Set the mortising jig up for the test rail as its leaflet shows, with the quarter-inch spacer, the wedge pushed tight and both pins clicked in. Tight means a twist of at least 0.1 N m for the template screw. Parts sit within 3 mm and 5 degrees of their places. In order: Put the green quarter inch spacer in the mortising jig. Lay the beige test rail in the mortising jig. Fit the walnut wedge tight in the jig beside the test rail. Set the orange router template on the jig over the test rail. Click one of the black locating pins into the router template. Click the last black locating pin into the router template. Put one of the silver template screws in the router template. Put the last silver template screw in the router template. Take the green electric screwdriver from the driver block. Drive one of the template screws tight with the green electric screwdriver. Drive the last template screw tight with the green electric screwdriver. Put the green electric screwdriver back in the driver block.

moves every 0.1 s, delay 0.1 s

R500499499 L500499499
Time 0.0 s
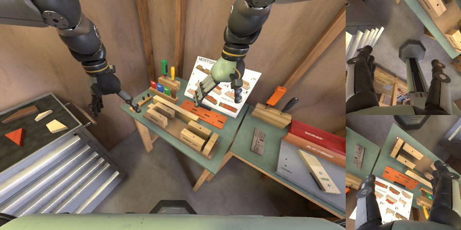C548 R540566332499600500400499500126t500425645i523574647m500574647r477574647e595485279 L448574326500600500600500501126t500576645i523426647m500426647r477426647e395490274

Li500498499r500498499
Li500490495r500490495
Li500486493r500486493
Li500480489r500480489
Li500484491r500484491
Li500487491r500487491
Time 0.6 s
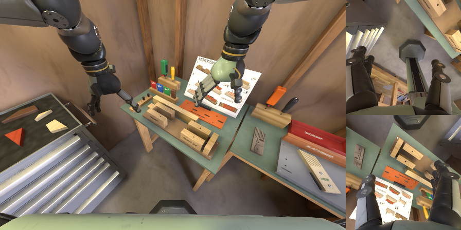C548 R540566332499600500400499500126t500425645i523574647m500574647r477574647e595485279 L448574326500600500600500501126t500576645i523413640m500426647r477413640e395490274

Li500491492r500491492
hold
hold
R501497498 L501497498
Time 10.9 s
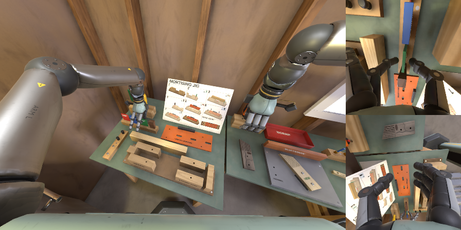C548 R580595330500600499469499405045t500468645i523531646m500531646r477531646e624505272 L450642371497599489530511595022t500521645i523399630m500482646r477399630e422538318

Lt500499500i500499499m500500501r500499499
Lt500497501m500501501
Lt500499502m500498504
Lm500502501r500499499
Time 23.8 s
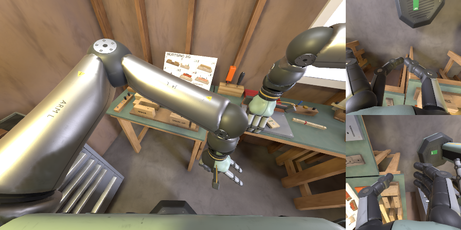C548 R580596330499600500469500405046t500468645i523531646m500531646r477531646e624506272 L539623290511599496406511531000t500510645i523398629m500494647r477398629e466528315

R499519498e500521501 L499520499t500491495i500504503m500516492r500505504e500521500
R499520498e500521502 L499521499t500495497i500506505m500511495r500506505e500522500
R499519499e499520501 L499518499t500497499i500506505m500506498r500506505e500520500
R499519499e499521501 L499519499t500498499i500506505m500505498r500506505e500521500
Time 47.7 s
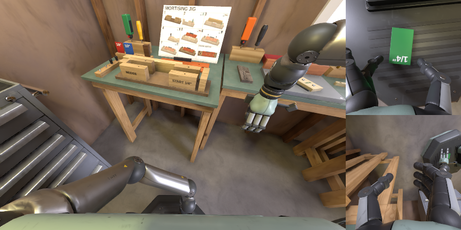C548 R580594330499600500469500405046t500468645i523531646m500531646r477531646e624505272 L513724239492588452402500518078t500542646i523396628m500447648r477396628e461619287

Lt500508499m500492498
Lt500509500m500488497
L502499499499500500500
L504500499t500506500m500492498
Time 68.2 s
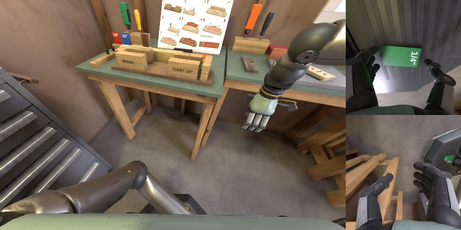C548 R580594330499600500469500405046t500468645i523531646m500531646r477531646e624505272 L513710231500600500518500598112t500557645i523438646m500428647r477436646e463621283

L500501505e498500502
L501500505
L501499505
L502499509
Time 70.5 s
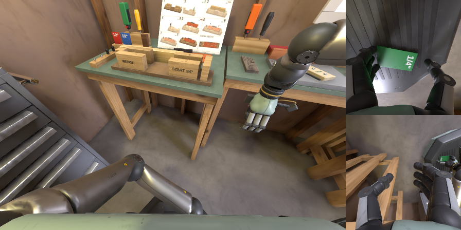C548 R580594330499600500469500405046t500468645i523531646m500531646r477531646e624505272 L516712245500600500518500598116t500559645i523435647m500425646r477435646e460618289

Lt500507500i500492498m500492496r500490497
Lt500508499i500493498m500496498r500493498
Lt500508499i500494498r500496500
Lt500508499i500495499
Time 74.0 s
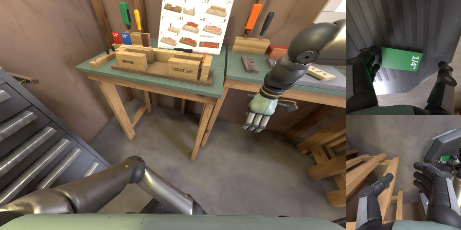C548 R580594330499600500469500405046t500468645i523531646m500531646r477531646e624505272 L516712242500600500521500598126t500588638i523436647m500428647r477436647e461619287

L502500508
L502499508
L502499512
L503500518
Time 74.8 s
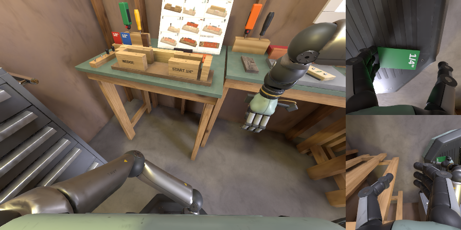C548 R580594330499600500469500405046t500468645i523531646m500531646r477531646e624505272 L519713254500600500521500598126t500588638i523436647m500428647r477435647e460615292

L506500524
L506500524
L505499524
L505499524
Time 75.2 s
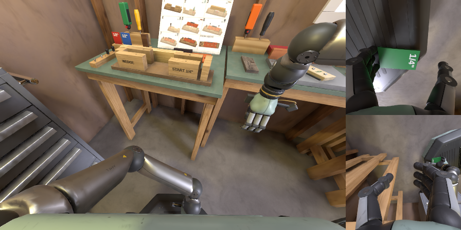C548 R580594330499600500469500405046t500468645i523531646m500531646r477531646e624505272 L521713265500600500521500598126t500588638i523436647m500428647r477435647e460612295

L505499524
L506500524
L505500522
L504499520
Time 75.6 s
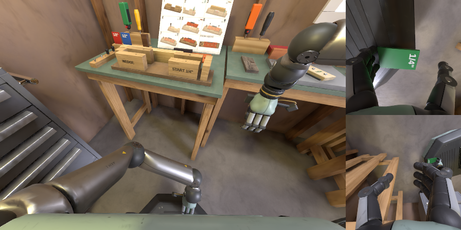C548 R580594330499600500469500405046t500468645i523531646m500531646r477531646e624505272 L523713275500600500521500598126t500588638i523436647m500428647r477435647e461609298

L503499516
L503499512
L502499509
L501499507
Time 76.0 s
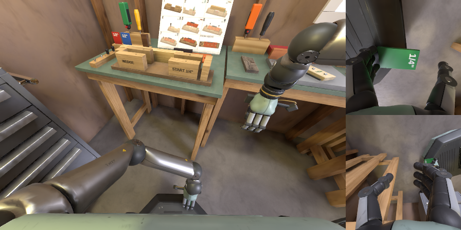C548 R580594330499600500469500405046t500468645i523531646m500531646r477531646e624505272 L525712282500600500521500598126t500588638i523436647m500428647r477435647e461607299

L501500504
hold
hold
hold
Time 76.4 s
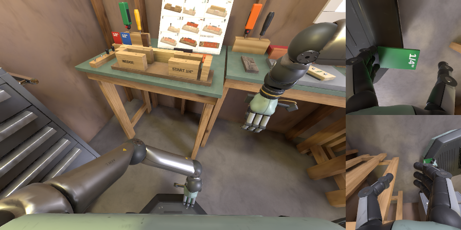C548 R580594330499600500469500405046t500468645i523531646m500531646r477531646e624505272 L525713285500600500521500598126t500588638i523436647m500428647r477436647e462606300

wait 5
L499497498
L499495497
L499489497
L499484498
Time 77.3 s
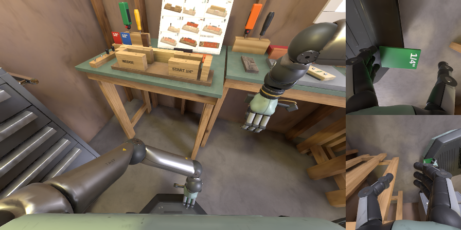C548 R580594330499600500469500405046t500468645i523531646m500531646r477531646e624505272 L525712284500600500521500598126t500588638i523436647m500428647r477436647e461606300

L499480499
L500479500e502490507
L500484500
L500491499
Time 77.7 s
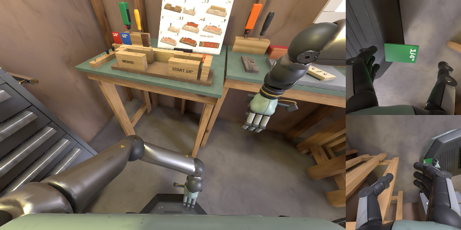C548 R580594330499600500469500405046t500468645i523531646m500531646r477531646e624505272 L525704284500600500521500598126t500588638i523436647m500428647r477436647e460603303

L499495500
hold
hold
L500500499
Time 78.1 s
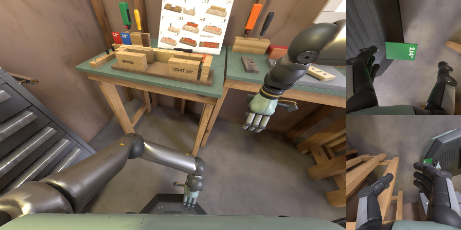C548 R580594330499600500469500405046t500468645i523531646m500531646r477531646e624505272 L525701284500600500521500598126t500588638i523436647m500428647r477436647e460602304

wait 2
R499500499
R499502499
R499504499e500505501 Le501502502
R500506499e499509500 Le501505503
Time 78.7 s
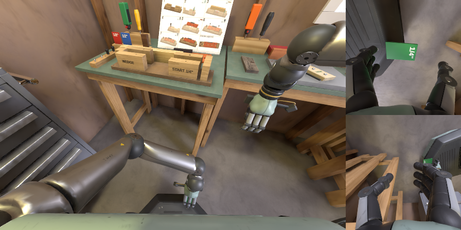C548 R580595330499600500469500405046t500468645i523531646m500531646r477531646e624505272 L525701283500600500521500598126t500588638i523436647m500428647r477436647e460602303

R500509500e499511500 L500498500e501507503
R499511500e499512501 Le500507503
R499513499e500514501 Le500508504
R499515499e500517501 Le501510504
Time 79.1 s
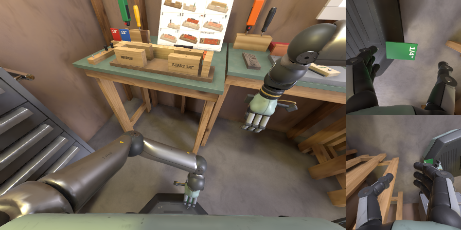C548 R580595330499600500469500405046t500468645i523531646m500531646r477531646e624504272 L525696284500600500521500598126t500588638i523436647m500428647r477436647e460599305

R499516499e500518501 L500499499e501511505
R499518499e500520501 Le501511505
R500519499e500520501 Le502511505
R500519499e500520501 Le502511505
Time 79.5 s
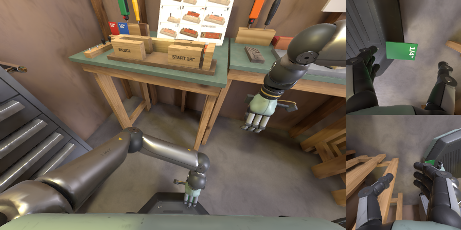C548 R580595330499600500469500405046t500468645i523531646m500531646r477531646e624504272 L525688284500600500521500598126t500588638i523436647m500428647r477436647e460596307

R499520500e500520501 Le502511505
R499520500e500521502 Le503508506
R499521499e500521502 Le504504508
R499520499e500520501 Le505500509
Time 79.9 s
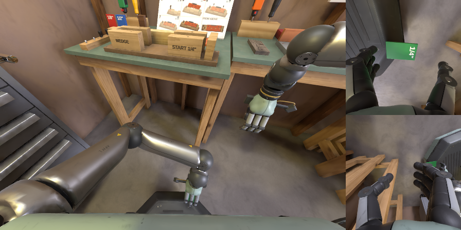C548 R580596330499600500469500405046t500468645i523531646m500531646r477531646e624504272 L525679284500600500521500598126t500588638i523436647m500428647r477436647e461591309

R499519499e500520501 Le505499509
R500519499e500521501 L499500499e505500508
R500517499e500520500 Le504501507
R499515499e499518500 Le504501506
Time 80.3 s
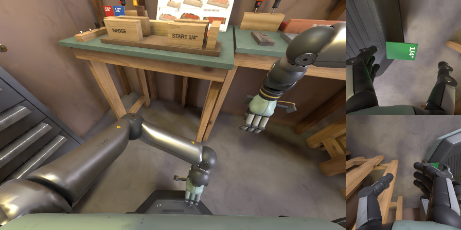C548 R580596330499600500469500405046t500468645i523531646m500531646r477531646e624505272 L525670283500600501521500598126t500588638i523436647m500428647r477436647e463583313

R499513500e499516500 Le503501505
R499512500e499514500 Le503501504
R500509499e500511501
R499506499e500508501 Le501501501
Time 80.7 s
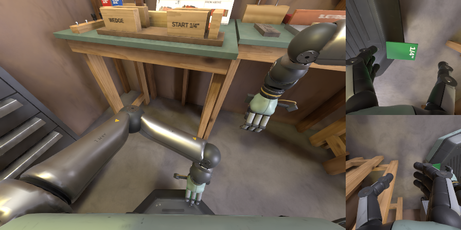C548 R580594330499600500469500405046t500468645i523531646m500531646r477531646e624504272 L525663283500600501521499598126t500588638i523436647m500428647r477436647e464576316

R499505499e500506501 L499501500
hold
hold
Lt500497502i500495499m500499500r500495499
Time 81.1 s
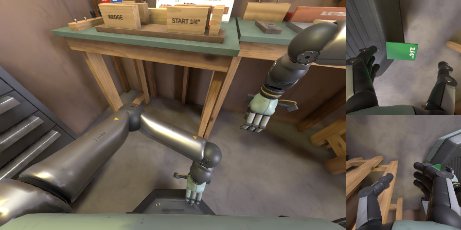C548 R580594330499600500469500405046t500468645i523531646m500531646r477531646e624505272 L525661283500600500521500598126t500588638i523436647m500428647r477436647e464574316

Lt500487507i500466486m500498500r500466486
Li500468487r500468487
Lt500490506r500475488
Li500489492r500490493
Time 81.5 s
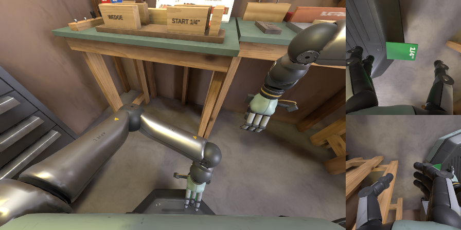C548 R580594330499600500469500405046t500468645i523531646m500531646r477531646e624505272 L525661284500600500521500598126t500579643i523407637m500426647r477407637e464574316

Li500492494r500492494
hold
hold
hold
L500499500499499501500m500501500
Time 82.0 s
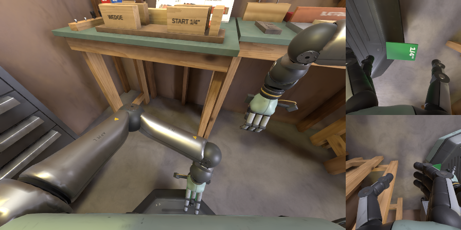C548 R580594330499600500469500405046t500468645i523531646m500531646r477531646e624505272 L525661284500600500521500598126t500576645i523397629m500426647r477397629e464574316

L501500501498494503500t500496500m500504500e505492501
L501502502497489504500t500493500m500508500e510485501
L501502503496486506500t500490500m500510500e512480501
L502502504496484506500t500490499m500510499e513479500
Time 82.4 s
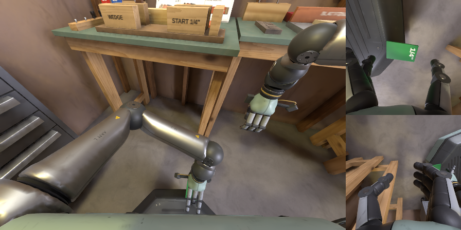C548 R580594330499600500469500405046t500468645i523531646m500531646r477531646e624505272 L525662284496600497512503599125t500572646i523397629m500430647r477397629e466571316

L502502504496483506500t500491499m500510499e513480499
L501502504495483507500t500492500m500511500e513482498
L501502504495484507500t500493500m500511500e513483497
L501502505495484506500t500494500m500512501e508491498
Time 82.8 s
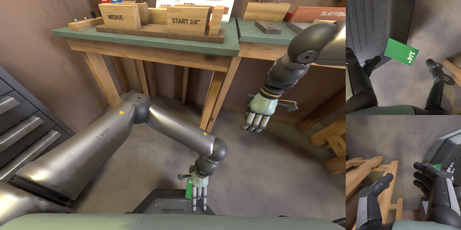C548 R580594330499600500469500405046t500468645i523531646m500531646r477531646e624505272 L526663286488599489486510599101t500561645i523398629m500443646r477397629e473562316

L501503504495484506500t500493499m500512500e504503498
L501503504496484506500t500493499m500505500e503508498
L501502504496484506500t500492500m500504500
L501502504495483507500t500492500m500502500e505504497
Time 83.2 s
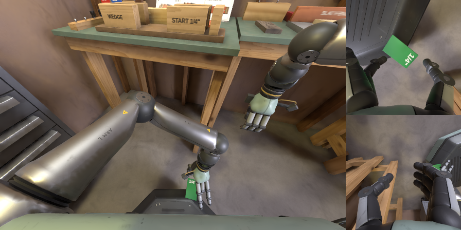C548 R580594330499600500469500405046t500468645i523531646m500531646r477531646e624505272 L526664287483596478462514591081t500554645i523398629m500456647r477397629e475561315

L501503504495483507500t500497500m500501500e508501497
L501503504496484506500t500496500i500501501m500512499r500501501e507502498
L501503505496483506500t500501500i500500499m500501500r500501500
L501502504495483506500t500498500
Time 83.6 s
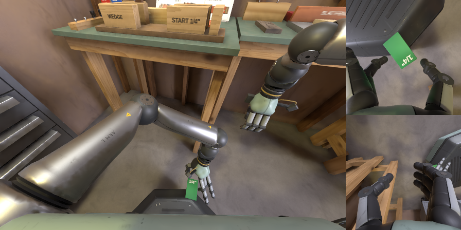C548 R580594330499600500469500405046t500468645i523531646m500531646r477531646e624505272 L527665289480592466438515577073t500549645i523398629m500458647r477397629e477563314

L500502504495483507500t500496500i500499499r500499499e504504497
L500503504496484507500t500497500i500498498m500503500e506502497
L501503504496484506500t500490500i500499499m500516498r500499499e503506498
L501503504495483506500t500499500i500497497m500499500r500497497
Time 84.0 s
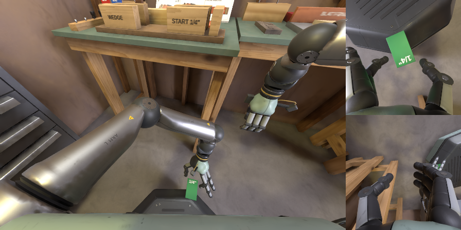C548 R580595330499600500469500405046t500468645i523531646m500531646r477531646e624505272 L527667291481587455419512558070t500546645i523400632m500459647r477400632e478565313

L500502505495483506500t500499500r500497497
L500503504496484506500e501505499
L500502503496486506500e502502498
L500502503497487505500
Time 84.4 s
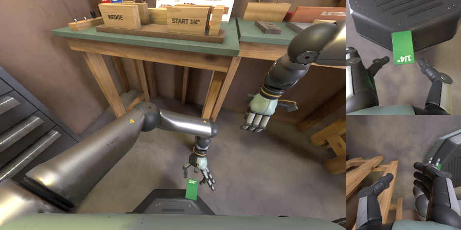C548 R580595330499600500469500405046t500468645i523531646m500531646r477531646e624505272 L528668292486582444407508535066t500543645i523401632m500460647r477401632e478569312

L500501502498490504500
L499500501498494502500
L500500500
hold
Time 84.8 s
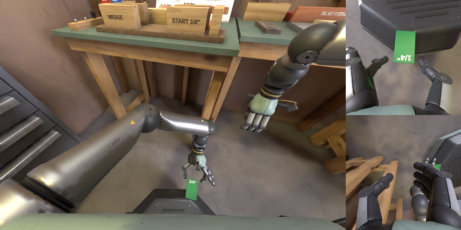C548 R580594330499600500469500405046t500468645i523531646m500531646r477531646e624505272 L528669293490579439402503520068t500544645i523401632m500458647r477400632e477571312

hold
hold
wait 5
L498504498
L497509496
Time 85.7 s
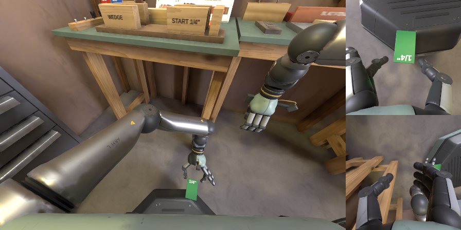C548 R580594330499600500469500405046t500468645i523531646m500531646r477531646e624505272 L528669293490579439402503520068t500544645i523401632m500458647r477400632e477571312

L497510496
L498508498
L499507499
L500506499
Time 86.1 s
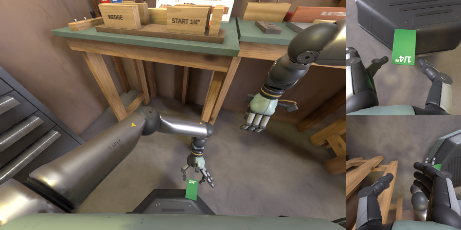C548 R580594330499600500469500405046t500468645i523531646m500531646r477531646e624505272 L527673292490578439402503520068t500544645i523401632m500458647r477400632e477574311

hold
hold
hold
hold
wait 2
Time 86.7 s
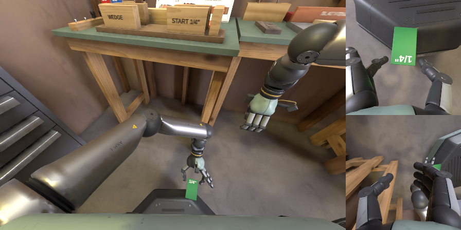C548 R580594330499600500469500405046t500468645i523531646m500531646r477531646e624505272 L527675292490579439402503520068t500544645i523401632m500458647r477400632e478575311

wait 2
Lt500497500m500503500r500497497
Lt500495500m500505500
hold
Lt500495500m500505500
Lt500495500m500505500
Lt500495500m500505500
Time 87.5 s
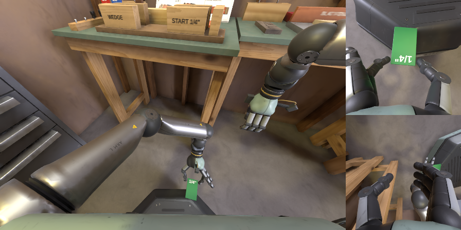C548 R580594330499600500469500405046t500468645i523531646m500531646r477531646e624505272 L527675292490579439402503520058t500539645i523401632m500463647r477401632e478575311

Lt500495500m500505500
Lt500499500m500501500
Lt500495499i500498498m500508498r500498498
Lt500490498i500501500m500516496r500501501
Lt500486497i500504503m500521495r500504503
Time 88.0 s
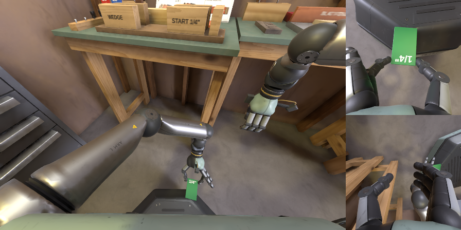C548 R580594330499600500469500405046t500468645i523531646m500531646r477531646e624505272 L527675292490579439402503520052t500536645i523401633m500466647r477401633e478575311

Li500505504r500506504
Lt500486497i500504503m500521495r500506505
Li500503502r500507505
Lt500486497r500507504
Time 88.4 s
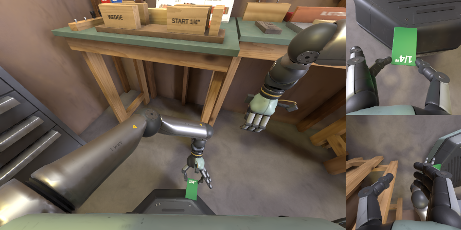C548 R580594330499600500469500405046t500468645i523531646m500531646r477531646e624505272 L527675292490579439402503520050t500535645i523409639m500467646r477407637e478575311

hold
Li500499499r500504503
L499498500r500506503
L499495500
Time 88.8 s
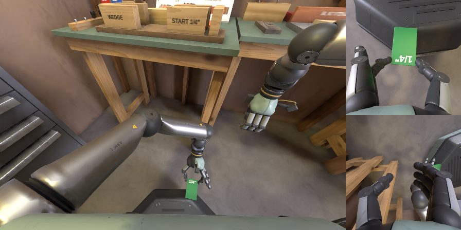C548 R580594330499600500469500405046t500468645i523531646m500531646r477531646e624505272 L527675292490579439402503520050t500535645i523414642m500467646r477413641e478575311

L500493500i500497498r500501500
L500493499r500502501
L499493499r500503501
L499492499
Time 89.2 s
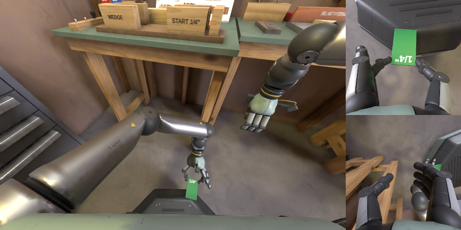C548 R580594330499600500469500405046t500468645i523531646m500531646r477531646e624505272 L527672292490579439402503520050t500535645i523415642m500467646r477418643e477573312

L499491498
L499491496
L498491495
L498492495
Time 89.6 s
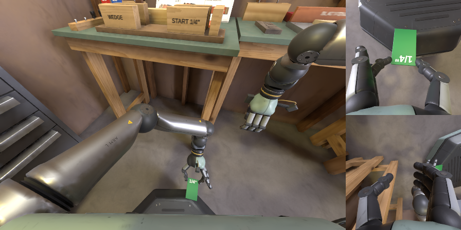C548 R580594330499600500469500405046t500468645i523531646m500531646r477531646e624505272 L527669291490579439402503520050t500535645i523414642m500467646r477422645e475572313

L499493496
L499496497
hold
hold
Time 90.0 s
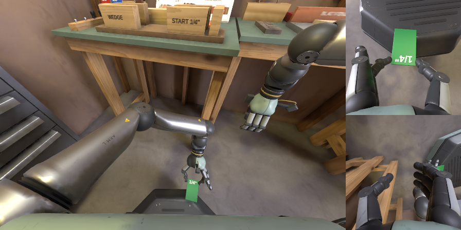C548 R580594330499600500469500405046t500468645i523531646m500531646r477531646e624505272 L526667289490579439402503520050t500535645i523414642m500467646r477422645e473571314

L500499500
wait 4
L501493499503504496500
L502487499505508492500
L502483500506510489500
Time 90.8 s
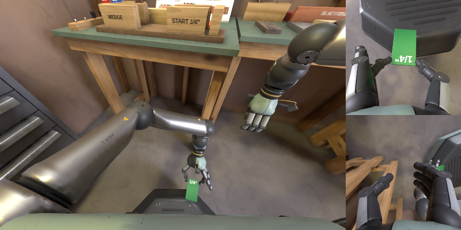C548 R580595330499600500469500405046t500468645i523531646m500531646r477531646e624505272 L527665289491581442403506524050t500535645i523414642m500467646r477422645e472570315

L502483500507511488500
L503483499507511487500
L503483499506512487500
L502482500507512488500
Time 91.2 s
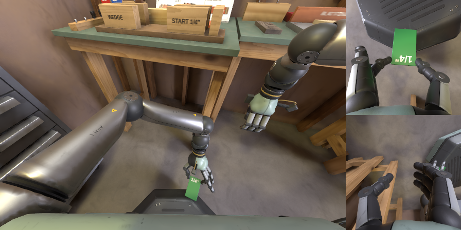C548 R580594330499600500469500405046t500468645i523531646m500531646r477531646e624505272 L528658290497587452411520541050t500535645i523414642m500467646r477422645e465563318

L503482500507511487500e485483506
L502483500507511487500
L502482500507512487500
L502482500507512487500
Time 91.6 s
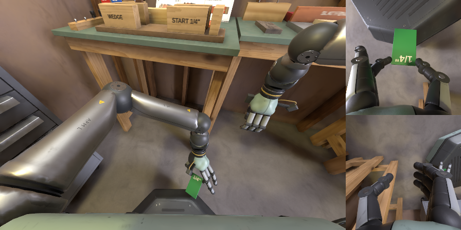C548 R580594330499600500469500405046t500468645i523531646m500531646r477531646e624505272 L530651290507592461425530559050t500535645i523414642m500467646r477422645e458556320

L502483500507512487500
L502483500507512488500
L502482500507511488500
L502482500507511487500
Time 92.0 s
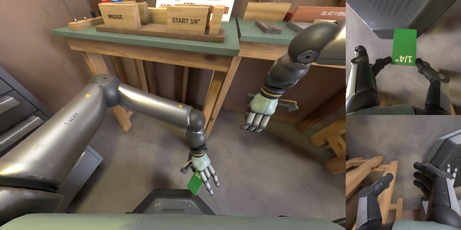C548 R580594330499600500469500405046t500468645i523531646m500531646r477531646e624505272 L531643291518594470443535575050t500535645i523414642m500467646r477422645e451551322

L502483500507512487500
L503483500507512487500
L503483500507511487500
L502484500507511488500
